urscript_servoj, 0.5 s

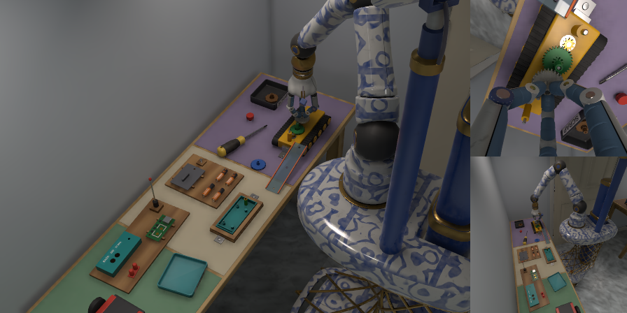R joints 59 34 28 117 -27 35 -13, 389 -237 853, 0 0 -100, 100 0 0, 5, tips 0 -12 146, 9 4 146, -8 4 146. Torso joints 529. Base. Camera -288 1042 2102, 42 -57 -70, -84 -55 -6
servoj([1.0267, 0.5928, 0.4833, 2.0471, -0.4680, 0.6106, -0.2209])
rq_move(246)
set_thumb([0.000, -0.012, 0.146])
set_index([0.009, 0.004, 0.146])
set_middle([-0.008, 0.004, 0.146])
set_torso([0.529])
set_base([0.000, 0.000, 0.0000])

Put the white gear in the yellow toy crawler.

servoj([1.0082, 0.6195, 0.4607, 2.0480, -0.4868, 0.5807, -0.2050])
rq_move(255)
set_thumb([0.000, 0.000, 0.139])
set_index([0.001, -0.005, 0.140])
set_middle([0.001, -0.005, 0.140])
